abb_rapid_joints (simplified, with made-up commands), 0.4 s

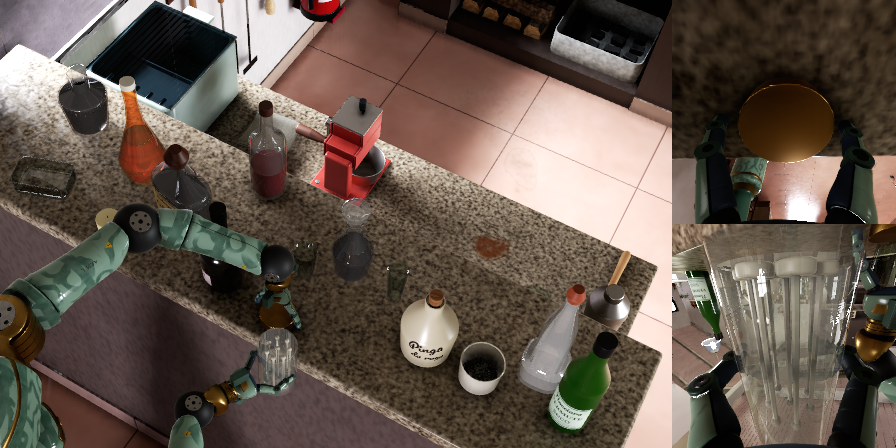R joints 60 1 -86 85 -27 -50 -3, 459 198 109, 84 55 -5, -55 84 0, 59, tips 0 -33 96, 0 37 96. L joints 96 53 -118 66 -77 69 -25, 448 356 18, 0 0 -100, 82 -57 0, 83, tips 0 50 96, 0 -49 97. Torso joints 633. Camera 502 -579 1630, 3 58 -81, 100 -1 3
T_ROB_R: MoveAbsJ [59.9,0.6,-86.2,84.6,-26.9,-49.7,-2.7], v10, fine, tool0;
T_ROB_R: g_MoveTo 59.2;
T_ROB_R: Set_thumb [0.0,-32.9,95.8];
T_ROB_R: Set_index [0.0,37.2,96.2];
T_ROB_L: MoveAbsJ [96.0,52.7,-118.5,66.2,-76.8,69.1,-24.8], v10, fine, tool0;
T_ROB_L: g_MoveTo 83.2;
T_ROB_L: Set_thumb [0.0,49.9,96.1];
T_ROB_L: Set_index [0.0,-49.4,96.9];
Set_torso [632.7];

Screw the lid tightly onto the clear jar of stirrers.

T_ROB_R: MoveAbsJ [59.9,0.7,-86.2,84.7,-26.9,-49.8,-2.7], v10, fine, tool0;
T_ROB_R: g_MoveTo 44.0;
T_ROB_R: Set_thumb [0.0,7.2,80.8];
T_ROB_R: Set_index [0.0,-21.8,57.2];
T_ROB_L: MoveAbsJ [96.0,52.7,-118.5,66.3,-76.9,69.1,-24.7], v10, fine, tool0;
T_ROB_L: g_MoveTo 53.2;
T_ROB_L: Set_thumb [0.0,36.9,96.1];
T_ROB_L: Set_index [0.0,-37.4,96.9];
